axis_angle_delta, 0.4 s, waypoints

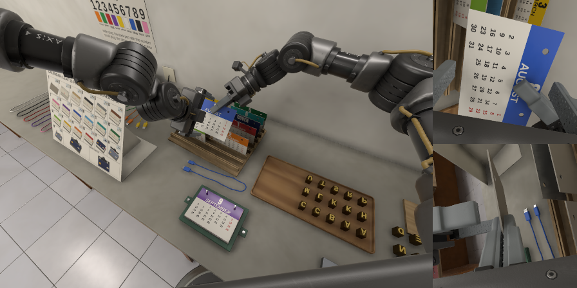R 588 -55 210, -10 80 -59, 57 -44 -69, 1. L 565 -16 209, 57 -44 -70, 55 -43 72, 110. Base. Head -6 50. Camera 127 -9 583, 64 -7 -76, -11 -99 0

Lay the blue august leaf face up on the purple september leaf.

right position: 0.0 0.0 0.0; gripper: 0.0
left position: 1.3 -1.0 -1.5; rotation: -0.99 0.16 0.00 0.5
base: 0.0 0.0 0.0
head: -0.1 0.0
